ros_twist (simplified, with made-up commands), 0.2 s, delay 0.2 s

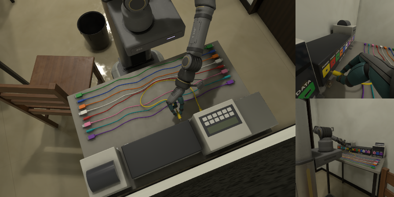R 508 1 56, 65 -1 -76, -1 -100 1, 2, tips 14 29 105, 13 48 106, 6 38 53. Base. Camera 732 -175 974, -34 9 -94, 37 93 -5

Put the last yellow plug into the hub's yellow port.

twist: {linear: {x: 0.028, y: 0.000, z: -0.011}, angular: {x: 0.00, y: 0.00, z: 0.00}}
gripper: {position: 0.000}
thumb: {thumb_x: 0.000, thumb_y: 0.000, thumb_z: 0.000}
index: {index_x: 0.000, index_y: 0.000, index_z: 0.000}
middle: {middle_x: 0.000, middle_y: 0.000, middle_z: 0.000}
cmd_vel: {linear: {x: 0.000, y: 0.000}, angular: {z: 0.00}}
